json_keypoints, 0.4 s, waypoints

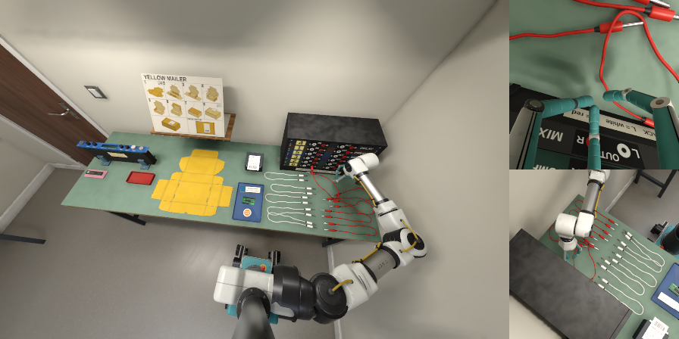R 668 -444 881, 22 6 -97, 13 99 9, 13, tips 0 -8 200, 19 11 200, -8 5 200. Base. Camera 76 0 1860, 50 9 -86, 16 -99 -1
{"arm": {"points": [641.6, -451.7, 998.3, 665.7, -460.7, 880.0, 670.1, -428.1, 883.0], "thumb": [0.0, -8.2, 199.5], "index": [18.6, 10.8, 199.9], "middle": [-7.8, 4.7, 199.9]}, "base": [0.0, 0.0, 0.000]}

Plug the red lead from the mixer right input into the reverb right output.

{"arm": {"points": [641.2, -445.5, 991.8, 667.6, -451.4, 873.7, 675.3, -419.4, 878.5], "thumb": [0.0, -8.4, 199.6], "index": [18.4, 10.5, 199.6], "middle": [-7.5, 4.1, 200.0]}, "base": [-0.2, -0.3, 0.000]}
